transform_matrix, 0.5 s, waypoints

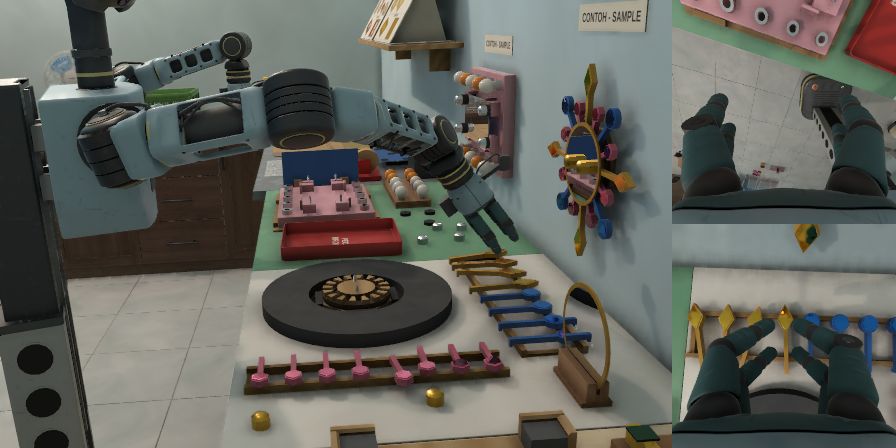R 693 -279 110, 55 -13 -83, -24 -97 0, 17, tips 19 -17 131, 19 17 131, -19 17 131, -19 -16 131. L 383 394 227, 0 0 -100, 0 -100 0, 112, tips 19 66 131, 19 -66 131, -19 -66 131, -19 66 131. Base. Camera 53 -1240 488, 31 90 -29, 94 -34 -4
right matrix: 0.803 -0.238 0.546 0.693 -0.196 -0.971 -0.134 -0.279 0.562 0.001 -0.827 0.110; gripper: 0.017; thumb: 0.019 -0.017 0.131; index: 0.019 0.017 0.131; middle: -0.019 0.017 0.131; ring: -0.019 -0.016 0.131
left matrix: 1.000 -0.001 -0.001 0.383 -0.001 -1.000 0.000 0.394 -0.001 0.000 -1.000 0.227; gripper: 0.112; thumb: 0.019 0.066 0.131; index: 0.019 -0.066 0.131; middle: -0.019 -0.066 0.131; ring: -0.019 0.066 0.131
base: 0.000 0.000 0.000

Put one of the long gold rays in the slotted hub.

right matrix: 0.800 -0.221 0.558 0.721 -0.182 -0.975 -0.125 -0.289 0.572 -0.002 -0.820 0.084; gripper: 0.018
left matrix: 1.000 -0.001 -0.001 0.382 -0.001 -1.000 0.000 0.395 -0.001 0.000 -1.000 0.227
